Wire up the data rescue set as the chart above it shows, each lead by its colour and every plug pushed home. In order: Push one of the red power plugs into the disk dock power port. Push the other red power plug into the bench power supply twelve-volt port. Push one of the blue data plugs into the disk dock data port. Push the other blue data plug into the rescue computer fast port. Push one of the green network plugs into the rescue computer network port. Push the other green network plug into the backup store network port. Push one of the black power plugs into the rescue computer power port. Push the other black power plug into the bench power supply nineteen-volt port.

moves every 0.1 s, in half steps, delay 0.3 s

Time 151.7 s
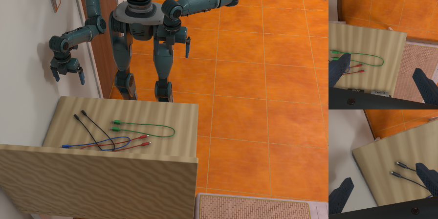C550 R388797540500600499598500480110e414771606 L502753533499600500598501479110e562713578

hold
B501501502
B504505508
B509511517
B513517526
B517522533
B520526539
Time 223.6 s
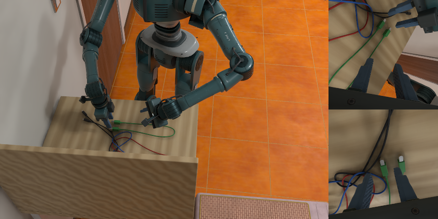C550 R434821499515599500507499600038e413764573 L472799489446572544474436572036e567737496

hold
R502522500500502500488
R504542500
R506548500
R506544500
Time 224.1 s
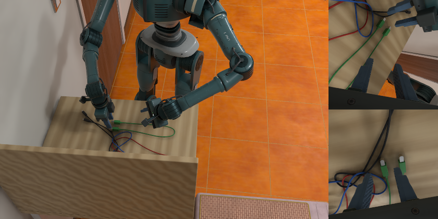C550 R434823498515599499508500600032e414765573 L472799490447572544474436572036e567737496

R504536500
R504526500
R502512500
R502506500
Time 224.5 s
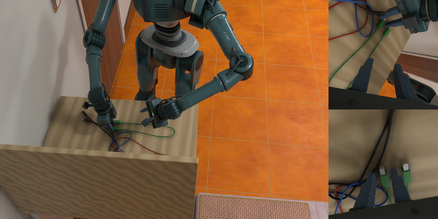C550 R435832499515599499508500600026e417766573 L472799489447572544473436572036e567737496

R502506500500500500474
hold
hold
hold
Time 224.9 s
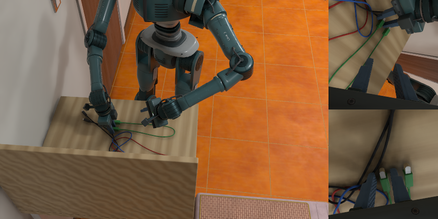C550 R435833498514599498508500600025e418766573 L472799490447572544473436572036e567737496

R500506506
hold
hold
hold
R500488506
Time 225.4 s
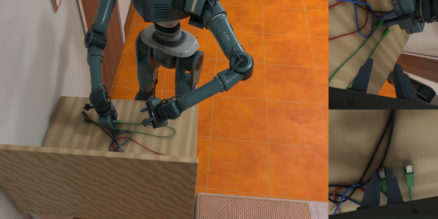C550 R435833498514599498508501600012e418767573 L472799490447572544473436572036e567737496

R500468506
R500448500
R500442498
R498450500
R500466500
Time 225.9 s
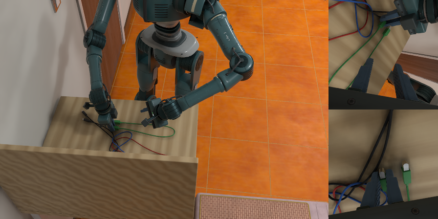C550 R435829499514599499508500600012e415766574 L472799490447572544473436572036e567737496

R500482500
hold
hold
hold
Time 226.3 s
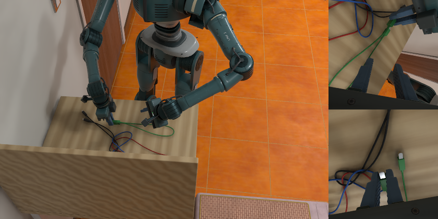C550 R435820499514599499508500600012e413764573 L472799489447572544473436572036e567737496

hold
B502499498
B503498496
B505498493
R500500500 B506497491
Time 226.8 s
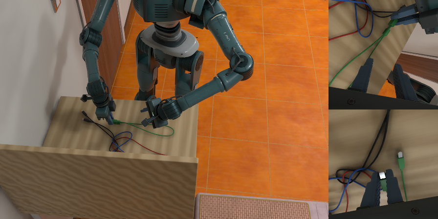C550 R435819498514599499508500600012e413764573 L472799489447572544473436572036e567737496

B507496489
B507496488
B508496487
B509496487
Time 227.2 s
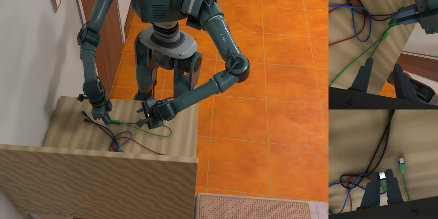C550 R431819499514599498510500599012e411764574 L467799489448572545475436573036e563737494

B509495486
B509495487
B509495487
B508496488
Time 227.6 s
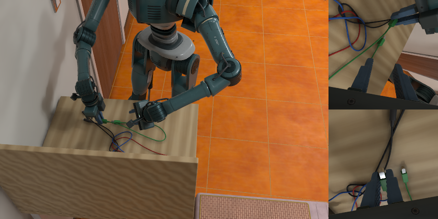C550 R423819499514599498514500599012e406764575 L459799488449572548478436574036e555737489

B507497489
B505497491
B504497493
B503498495
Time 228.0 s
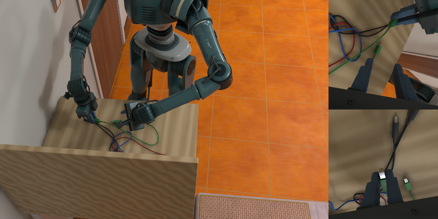C550 R414819500514599497519500598012e400764577 L449799488452572550481436575036e545737484

hold
hold
hold
hold
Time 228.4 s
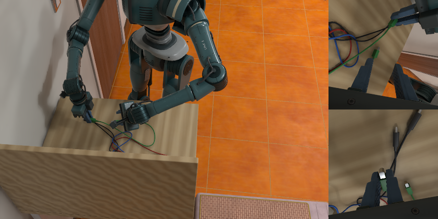C550 R411819501514599497520500598012e398764578 L446799488452572550482436575036e541737483

hold
hold
hold
hold
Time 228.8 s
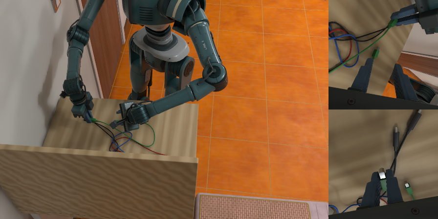C550 R411819501514599497520500598012e398764578 L446799488452572550482436575036e541737483

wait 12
B500499499
B502495493
B505489483
B507484477
B507486480
B504493490
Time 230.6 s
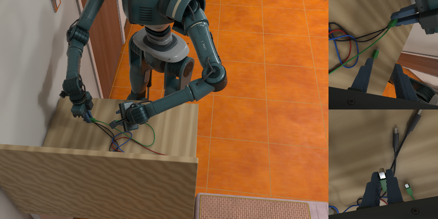C550 R410819502514599497521500598012e397764579 L445799488453572551483436575036e540737483

hold
hold
hold
hold
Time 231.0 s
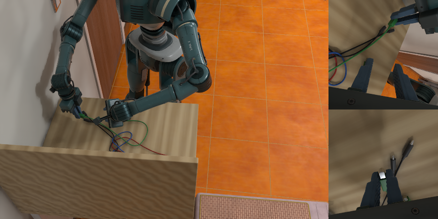C550 R398819508514599496526500597012e390764586 L432799493456572553487436576036e527737482

hold
hold
R520496486496498500500 L516502500500498500500
R543494471492498500500 L532504503502496500500
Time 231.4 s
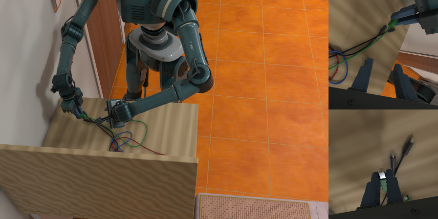C550 R399819508514599496526500597012e391764585 L433799492455572553487436576036e528737482

R565492459490496500500 L548504503504496500500
R577490453488494498500 L558504503504494500500
R585488452482492498500 L566506503504492500500
R591490460474492498500 L568506505504492500500
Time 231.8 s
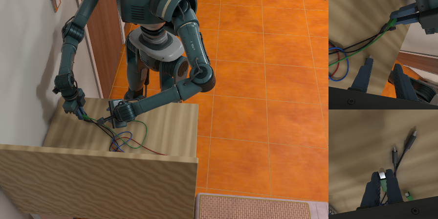C550 R405818504514599493525504597012e394764582 L438799493454572553485435575036e534736483

R594496478466488495500 L570506505504494500500
R598500494458484495500 L570508505504494500500
R596502510452482493500 L566512507504492500500
R596502520448480491500 L562516511504492500500
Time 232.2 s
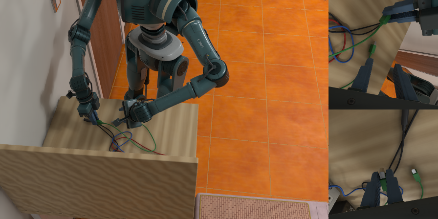C550 R424816494517596478519519596012e401768582 L452801493451570552481433572036e547733488

R590502524450478491500 L540524519504496500500
R584502523456480491500 L514532524502498500500
R566502519466484493500 L496530522
R544500513474488496500 L492522516
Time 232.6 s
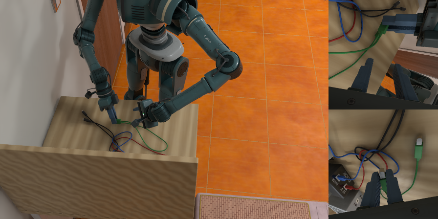C550 R442817496525584452509547588012e401778593 L465803495449569551478432569036e555730492

R522500506 L494510508
R508500502496498498500 L498504504
hold
L500500500
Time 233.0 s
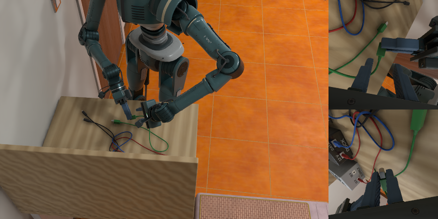C550 R457817501536567435501569572012e403785603 L466809499448568551477431569036e555732492

L498502500500500500495
L494514504502500502500
L488526510502502504500
L484528512502502504500
